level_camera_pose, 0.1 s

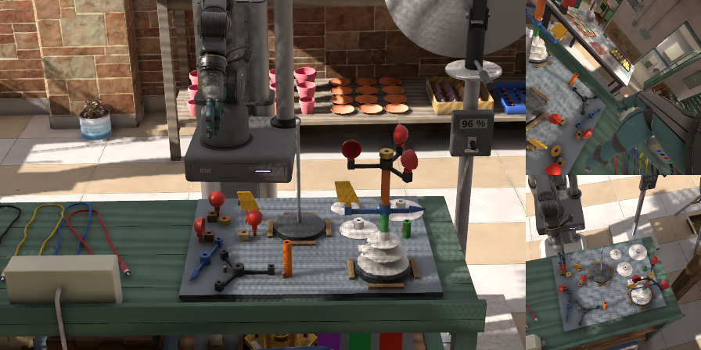R -125 757 1778, 0 100 0, -9 0 -100, 81, tips 13 -10 103, 18 89 104, 3 90 105. Base. Camera 1891, -1 45 89, 100 3 0
R469689694500600500491500400081t500500500i500500500m500500500 B500500500

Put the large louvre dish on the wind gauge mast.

R469689695500600500491500400081 B499507529
